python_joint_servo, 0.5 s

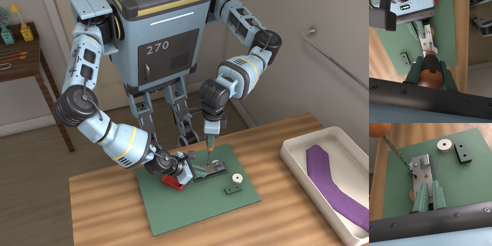R joints 97 33 -129 86 2 15 -112, 489 -89 46, 15 75 -65, 98 -20 0, 10. L joints 95 3 -87 78 -101 91 -52, 471 -48 187, -1 1 -100, -81 59 1, 32. Torso joints 480. Base. Camera 993 -451 942, -61 35 -72, 51 86 -1
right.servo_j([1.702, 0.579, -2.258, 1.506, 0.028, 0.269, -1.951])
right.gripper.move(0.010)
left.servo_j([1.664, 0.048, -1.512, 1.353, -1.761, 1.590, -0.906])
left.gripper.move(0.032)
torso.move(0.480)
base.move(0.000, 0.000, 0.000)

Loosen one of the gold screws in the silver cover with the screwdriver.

right.servo_j([1.703, 0.579, -2.259, 1.507, 0.028, 0.269, -1.950])
right.gripper.move(0.000)
left.servo_j([1.615, 0.045, -1.451, 1.359, -1.816, 1.633, 0.284])
left.gripper.move(0.000)
